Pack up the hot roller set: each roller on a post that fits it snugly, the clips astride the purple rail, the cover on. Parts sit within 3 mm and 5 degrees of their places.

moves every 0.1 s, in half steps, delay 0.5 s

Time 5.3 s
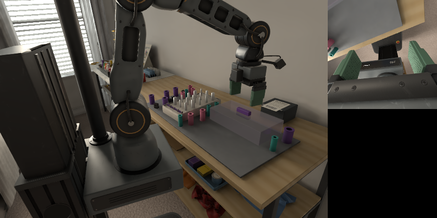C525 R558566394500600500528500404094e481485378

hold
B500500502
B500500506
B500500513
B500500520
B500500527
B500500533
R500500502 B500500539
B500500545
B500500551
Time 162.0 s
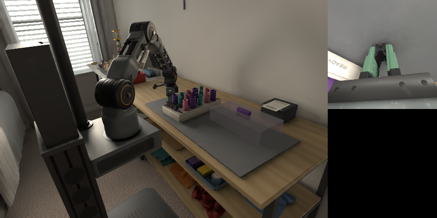C525 R499624531500600500505500600017e473515476

R514426436498532500500
R513444428498536500500
R513458426498536500500
R515470424498536500500
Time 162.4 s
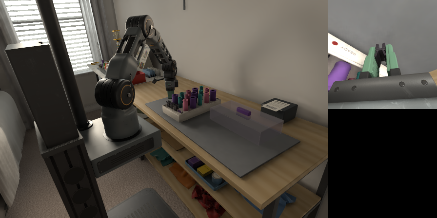C525 R500611528500600501510499600017e472509471

R515478424500538500500
R515484424500538500500
R515488426498538500500
R515494426498538500500
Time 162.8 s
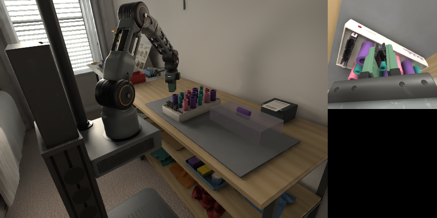C525 R503597515500600501532499595017e468497458

R513500426498536500500
R513508424500536500500
R513520428500536500500
R511536440498530500500
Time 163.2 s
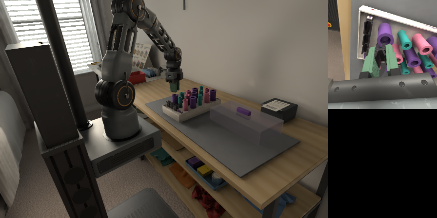C525 R506593499500600501556499583017e466491447

R509546457498520498500
R505544477498512498500
R501532490
R500516498
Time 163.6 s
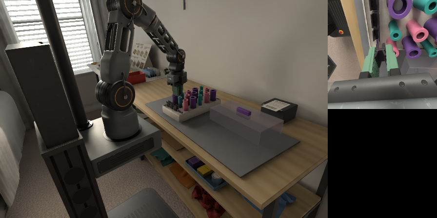C525 R509594483500600501576500565017e464488439

hold
hold
hold
R500506502502502500500
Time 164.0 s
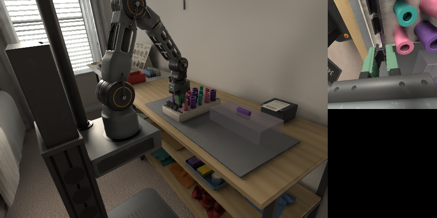C525 R510602475500600500584500554017e468489438

R498516502504504498500
R498528500
R500536500
R502538502
R500532502
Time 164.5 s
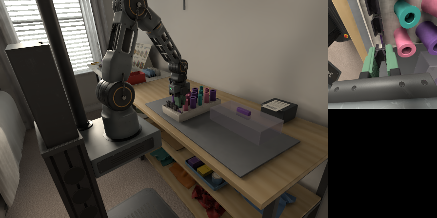C525 R510604475500600500584500554017e469489439

R500520500
R500514500
hold
R500502500
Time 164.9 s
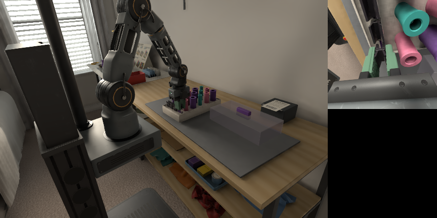C525 R510610476501600501585498552017e471491442

hold
hold
R500502500500500500510
R500502500500500500505
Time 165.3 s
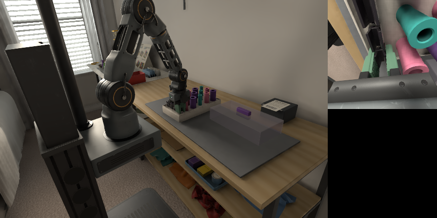C525 R510614476502600501585498552017e475493445

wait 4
R500484500
R500456500
R500426500
R502404500
R523410493
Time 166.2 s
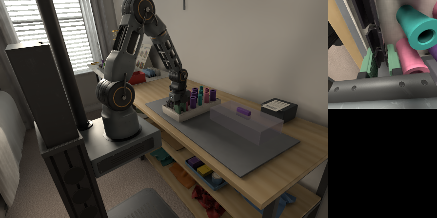C525 R510614476502600501585498552022e475493445

R560440478
R592474464498502502508
R606496461
R606508459
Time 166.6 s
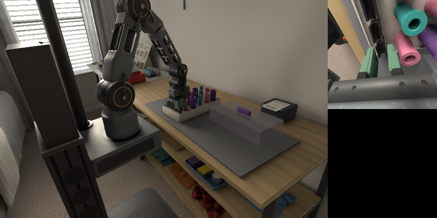C525 R510606476502600501585498552022e470490440

R606516459498502500500
R608518458
R608520460500502500500
R606520459500502500500
